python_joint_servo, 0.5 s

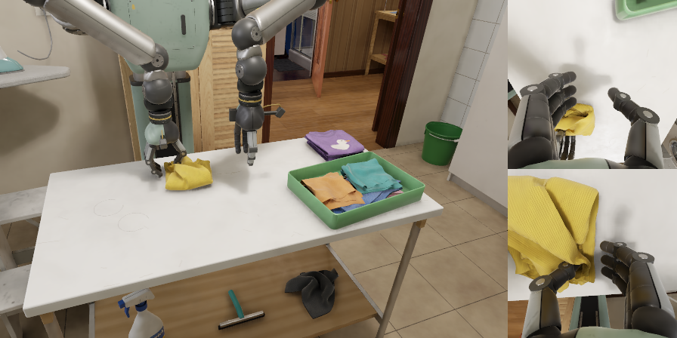R joints 112 14 -128 118 -52 4 -80, 421 -69 827, 1 0 -100, -3 -100 0, 29, tips 0 -26 145, 23 20 147, 0 21 146, -23 21 147. L joints 109 28 -116 100 -70 14 -28, 533 145 896, 0 -1 -100, 99 -16 0, 48, tips 0 34 145, 23 -33 147, 0 -33 147, -23 -32 147. Torso joints 683. Base. Camera 1362 -164 1374, -80 32 -51, 35 94 3
right.servo_j([1.958, 0.240, -2.238, 2.063, -0.908, 0.067, -1.393])
right.gripper.move(0.029)
right.move_thumb(0.000, -0.026, 0.145)
right.move_index(0.023, 0.020, 0.147)
right.move_middle(0.000, 0.021, 0.146)
right.move_ring(-0.023, 0.021, 0.147)
left.servo_j([1.905, 0.488, -2.022, 1.753, -1.228, 0.238, -0.493])
left.gripper.move(0.048)
left.move_thumb(0.000, 0.034, 0.145)
left.move_index(0.023, -0.033, 0.147)
left.move_middle(0.000, -0.033, 0.147)
left.move_ring(-0.023, -0.032, 0.147)
torso.move(0.683)
base.move(0.000, 0.000, 0.000)

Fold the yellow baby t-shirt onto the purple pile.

right.servo_j([1.950, 0.219, -2.231, 2.047, -0.912, 0.073, -1.384])
right.gripper.move(0.049)
right.move_thumb(0.000, -0.040, 0.145)
right.move_index(0.023, 0.030, 0.147)
right.move_middle(0.000, 0.029, 0.146)
right.move_ring(-0.023, 0.030, 0.147)
left.gripper.move(0.049)
